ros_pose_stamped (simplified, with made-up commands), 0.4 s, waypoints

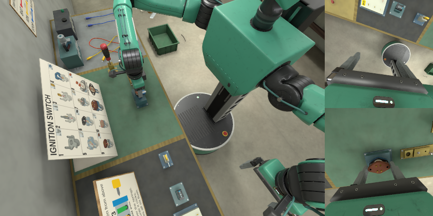R 508 -146 88, 0 0 -100, -12 -99 0, 65. L 372 422 255, 0 0 -100, 0 -100 0, 110. Base. Camera 631 279 765, -24 -37 -90, -87 49 3
right_pose: {position: {x: 0.5085, y: -0.1463, z: 0.0883}, orientation: {x: -0.998, y: 0.060, z: 0.000, w: 0.001}}
right_gripper: {position: 0.0648}
left_pose: {position: {x: 0.3721, y: 0.4223, z: 0.2545}, orientation: {x: 1.000, y: 0.000, z: -0.001, w: 0.001}}
left_gripper: {position: 0.1100}
base: {forward: 0.0000, left: 0.0000, turn_left: 0.000}

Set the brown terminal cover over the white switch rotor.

right_pose: {position: {x: 0.5091, y: -0.1452, z: 0.0865}, orientation: {x: -0.998, y: 0.057, z: 0.000, w: -0.001}}
right_gripper: {position: 0.0629}
left_pose: {position: {x: 0.3719, y: 0.4225, z: 0.2545}, orientation: {x: 1.000, y: 0.000, z: -0.001, w: 0.000}}
base: {forward: 0.0000, left: -0.0002, turn_left: 0.000}
